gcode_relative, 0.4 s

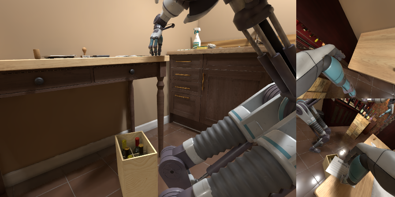R 219 -743 881, 0 0 -100, 39 92 0, 52, tips 21 20 153, 30 91 155, 6 93 154. L 788 -61 1116, 0 0 -100, -100 0 0, 119, tips 22 14 152, 30 -130 154, 6 -130 154. Camera 181 429 863, 9 -96 -26, -100 -9 -3

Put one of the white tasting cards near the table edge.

T1 G91 G1 X-1.2 Y-2.4 Z2.5 A0.0 B0.0 C0.0 S67.1
T1 M100 (thumb) -0.6 -18.2 0.9
T1 M100 (index) 0.0 19.1 0.9
T1 M100 (middle) 0.0 16.2 0.7
